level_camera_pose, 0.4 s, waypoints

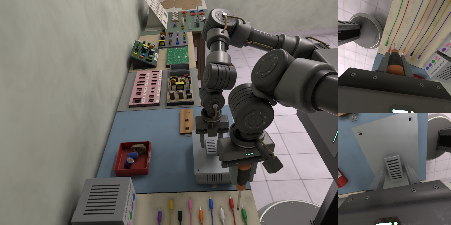R 92 686 680, 0 100 0, 100 0 -3, 52. L 124 510 386, 0 100 0, -99 0 -14, 29. Camera 782, -6 61 79, 100 10 0
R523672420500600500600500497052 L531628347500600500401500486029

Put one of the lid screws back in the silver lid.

R523669460500600500600500497052 L531627347500600500401500486000
